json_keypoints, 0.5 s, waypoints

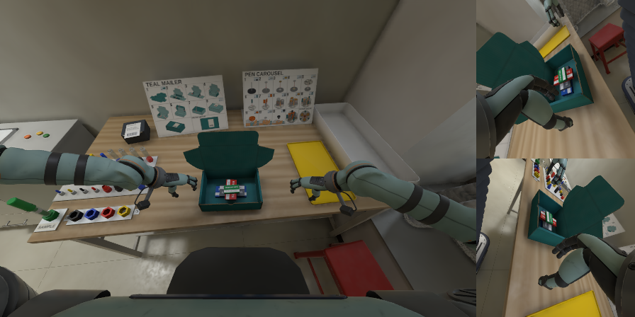R 338 -228 142, 0 1 -100, 53 85 1, 50, tips 12 8 105, 18 70 105, 3 71 105. L 349 190 144, 1 0 -100, -48 88 0, 50, tips 13 -8 105, 18 -71 105, 3 -71 105. Base. Head 0 49. Camera 85 -2 665, 62 0 -78, 0 -100 0
{"right": {"points": [337.4, -229.2, 262.4, 319.4, -258.3, 142.1, 356.3, -198.6, 142.7], "thumb": [12.5, 7.9, 104.7], "index": [18.2, 70.4, 105.5], "middle": [3.5, 70.7, 105.4]}, "left": {"points": [348.0, 189.7, 264.4, 331.9, 220.3, 144.3, 365.3, 158.8, 144.5], "thumb": [12.8, -8.0, 104.5], "index": [17.9, -70.7, 105.3], "middle": [3.3, -70.5, 105.2]}, "base": [0.0, 0.0, 0.000], "head": [0.001, 0.860]}

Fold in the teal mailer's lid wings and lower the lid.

{"right": {"points": [426.1, -155.9, 323.7, 427.3, -190.7, 203.6, 424.3, -120.7, 203.8], "thumb": [12.3, 8.0, 104.7], "index": [18.2, 70.0, 105.5], "middle": [3.5, 70.8, 105.4]}, "left": {"points": [418.1, 199.4, 324.1, 417.5, 234.1, 204.1, 418.0, 164.8, 204.1], "thumb": [12.9, -8.5, 104.8], "index": [17.8, -70.2, 105.5], "middle": [3.3, -71.3, 105.4]}, "base": [0.3, 0.1, 0.000]}
